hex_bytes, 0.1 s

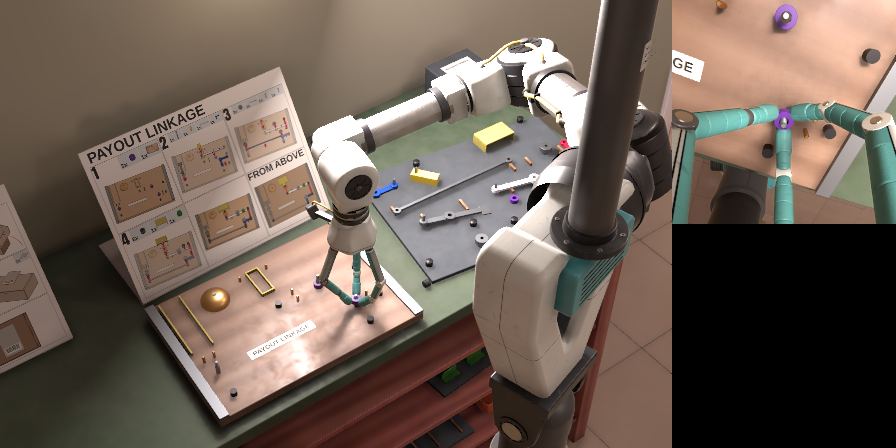R -24 1351 1205, 0 100 0, 91 0 42, 12, tips 0 -12 199, 10 7 199, -12 6 199. Base. Camera 1395, -3 70 72, 100 4 0

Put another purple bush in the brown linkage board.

8017FF820800800800FFF800800800800800800800800800800800800
